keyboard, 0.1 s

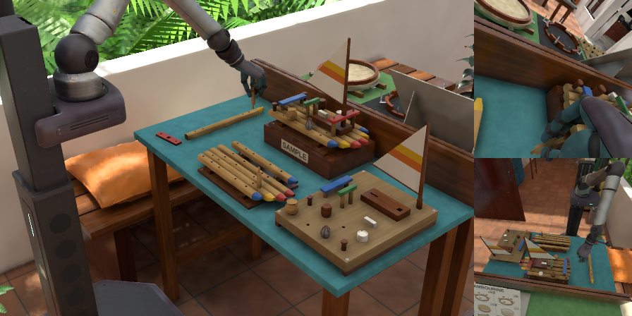R 33 843 1880, -1 100 0, 99 1 11, 4, tips 15 36 125, 24 53 125, 7 57 126, -10 43 56, -22 42 51. Base. Camera 986, -1 50 86, 100 3 0

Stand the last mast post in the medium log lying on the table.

> a3 f7 w23 x4
